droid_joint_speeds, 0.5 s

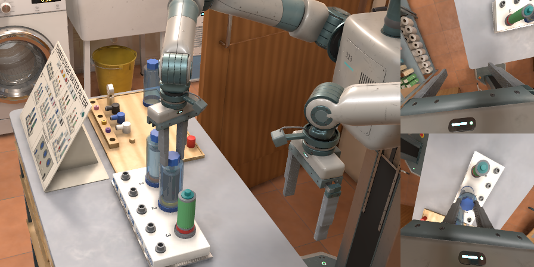R joints 109 15 -111 88 -71 75 138, 635 -25 204, 0 0 -100, 94 33 0, 40. L joints -24 130 28 122 -59 70 -136, 468 354 306, 0 0 -100, 0 -100 0, 128. Torso joints 760. Base. Camera 1021 1113 1110, -31 -76 -57, -94 34 6

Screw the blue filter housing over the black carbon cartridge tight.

[-0.01, 0.00, 0.01, -0.03, 0.02, 0.02, -0.01, 0.76, 0.00, 0.00, 0.00, 0.00, 0.00, 0.00, 0.00, 0.00, 0.000, 0.000, 0.000, 0.000]
